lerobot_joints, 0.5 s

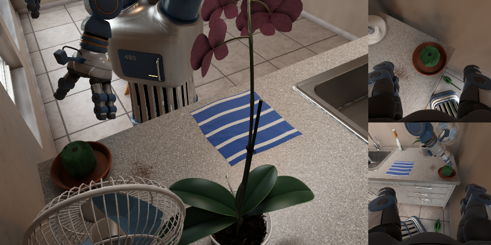R joints 11 -7 -3 146 78 40 -41, 369 -119 1199, 56 70 -44, 75 -65 -9, 115, tips 0 -72 116, 15 70 117, -15 70 117. L joints -13 39 -4 96 131 -16 -54, 630 83 1089, 59 -14 -80, -22 -98 0, 115, tips 0 71 116, 15 -70 118, -15 -71 118. Torso joints 259. Camera 1030 465 1505, -67 -24 -71, -29 96 -5
{"right_j1.pos": 11.2, "right_j2.pos": -7.4, "right_j3.pos": -3.0, "right_j4.pos": 145.6, "right_j5.pos": 78.2, "right_j6.pos": 39.9, "right_j7.pos": -40.9, "right_grip.pos": 100, "right_thumb_x.pos": 0.0, "right_thumb_y.pos": -71.6, "right_thumb_z.pos": 115.8, "right_index_x.pos": 15.3, "right_index_y.pos": 70.4, "right_index_z.pos": 117.4, "right_middle_x.pos": -15.3, "right_middle_y.pos": 70.4, "right_middle_z.pos": 117.4, "left_j1.pos": -12.8, "left_j2.pos": 38.9, "left_j3.pos": -4.2, "left_j4.pos": 96.3, "left_j5.pos": 130.6, "left_j6.pos": -15.6, "left_j7.pos": -54.2, "left_grip.pos": 100, "left_thumb_x.pos": 0.0, "left_thumb_y.pos": 71.4, "left_thumb_z.pos": 115.6, "left_index_x.pos": 15.0, "left_index_y.pos": -70.4, "left_index_z.pos": 117.6, "left_middle_x.pos": -15.2, "left_middle_y.pos": -70.9, "left_middle_z.pos": 117.5, "t1.pos": 258.9}

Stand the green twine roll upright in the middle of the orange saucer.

{"right_j1.pos": 11.2, "right_j2.pos": -7.4, "right_j3.pos": -3.0, "right_j4.pos": 145.6, "right_j5.pos": 78.2, "right_j6.pos": 39.8, "right_j7.pos": -40.9, "right_grip.pos": 100, "right_thumb_x.pos": 0.0, "right_thumb_y.pos": -71.6, "right_thumb_z.pos": 115.8, "right_index_x.pos": 15.3, "right_index_y.pos": 70.4, "right_index_z.pos": 117.4, "right_middle_x.pos": -15.3, "right_middle_y.pos": 70.4, "right_middle_z.pos": 117.4, "left_j1.pos": -12.4, "left_j2.pos": 38.3, "left_j3.pos": -3.3, "left_j4.pos": 96.4, "left_j5.pos": 130.9, "left_j6.pos": -16.4, "left_j7.pos": -54.6, "left_grip.pos": 100, "left_thumb_x.pos": 0.0, "left_thumb_y.pos": 71.6, "left_thumb_z.pos": 115.2, "left_index_x.pos": 15.0, "left_index_y.pos": -70.2, "left_index_z.pos": 117.8, "left_middle_x.pos": -15.2, "left_middle_y.pos": -70.7, "left_middle_z.pos": 117.7, "t1.pos": 258.9}
